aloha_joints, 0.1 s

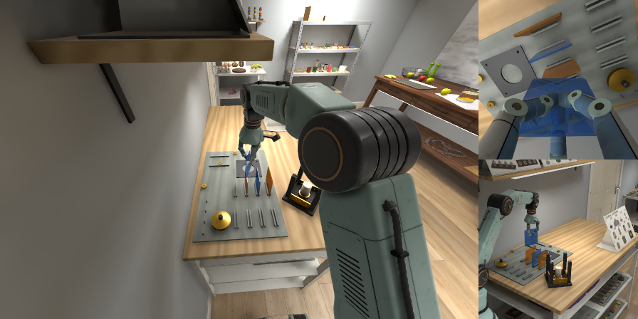R joints -12 27 69 -2 76 -114, 551 118 229, 0 0 -100, -60 80 0, 0, tips 0 -6 146, 6 3 145, -10 6 146. Torso joints 260. Base. Head -5 41. Camera 57 203 657, 75 -6 -66, -8 -100 0
[-0.217, 0.470, 1.198, -0.033, 1.323, -1.986, 0.00, 0.000, -0.006, 0.146, 0.006, 0.003, 0.145, -0.010, 0.006, 0.146, 0.260, 0.000, 0.000, 0.000, -0.079, 0.722]

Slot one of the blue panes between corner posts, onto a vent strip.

[-0.121, 0.423, 1.211, -0.019, 1.355, -1.736, 0.13, 0.000, 0.013, 0.134, -0.016, -0.009, 0.126, 0.017, -0.010, 0.126, 0.260, 0.000, 0.000, 0.000, -0.078, 0.722]
